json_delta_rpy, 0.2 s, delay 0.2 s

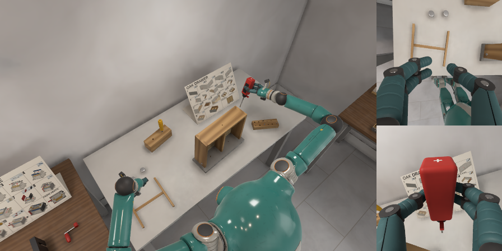R 576 -550 334, 96 9 -27, 0 -95 -30, 35, tips 0 -25 144, 12 27 146, -12 27 147. L 418 332 336, 28 -22 -94, 4 -97 24, 25, tips 0 22 146, 12 -20 147, -12 -20 147. Base. Camera -79 403 1403, 48 -35 -80, -61 -80 -2

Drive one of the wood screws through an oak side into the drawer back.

{"right": {"position": {"x": -38.9, "y": -20.1, "z": 23.6}, "rotation": {"roll": -4.9, "pitch": -0.8, "yaw": 0.0}, "grip": 0.16}}
